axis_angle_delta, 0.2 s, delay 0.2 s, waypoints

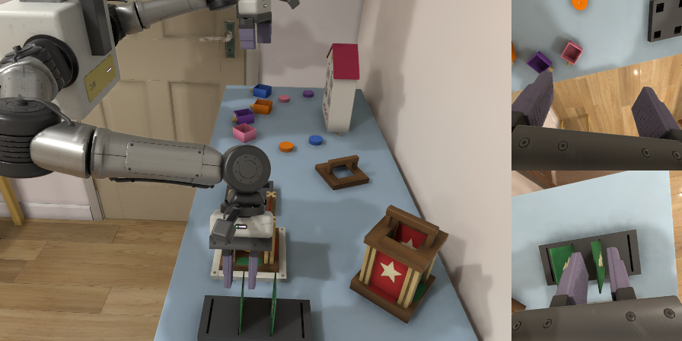R 534 -638 131, 0 -51 -86, -100 0 0, 26. L 529 -1 323, 6 -13 -99, -36 -93 10, 94. Base. Camera 571 -1062 617, -3 83 -55, 100 5 1

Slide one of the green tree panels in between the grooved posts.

right position: 0.0 0.0 -2.3; rotation: -0.84 0.38 -0.39 0.2
left position: 0.0 0.0 0.0
base: 0.0 0.0 0.0
